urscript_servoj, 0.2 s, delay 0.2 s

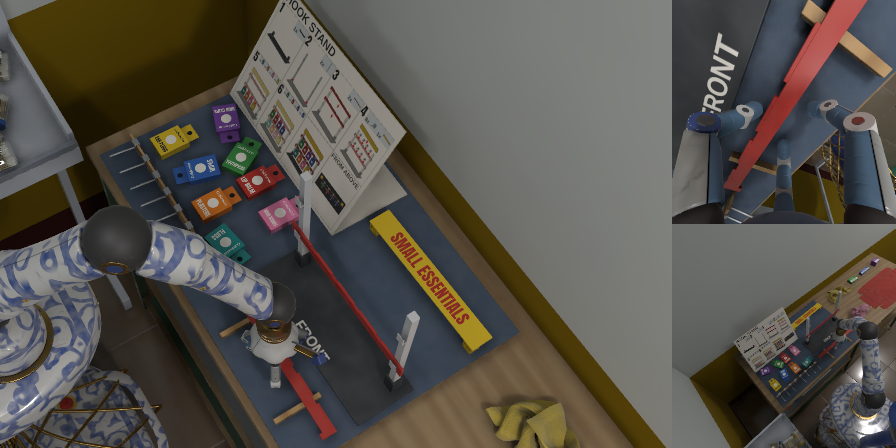R joints 33 42 3 102 -4 35 152, 462 -245 34, 0 -1 -100, -100 0 0, 56, tips 0 -36 146, 31 18 146, -31 18 146. Torso joints 584. Base. Camera 158 -778 1674, 30 38 -87, 84 -54 5
servoj([0.5812, 0.7395, 0.0479, 1.7871, -0.0660, 0.6147, 2.6498])
rq_move(155)
set_thumb([0.000, -0.036, 0.146])
set_index([0.031, 0.018, 0.146])
set_middle([-0.031, 0.018, 0.146])
set_torso([0.584])
set_base([0.000, 0.000, 0.0000])

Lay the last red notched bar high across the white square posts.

servoj([0.5795, 0.7444, 0.0465, 1.7887, -0.0658, 0.6067, 2.6501])
rq_move(167)
set_thumb([0.000, -0.032, 0.146])
set_index([0.027, 0.016, 0.146])
set_middle([-0.027, 0.016, 0.146])
set_base([0.000, 0.000, -0.0001])
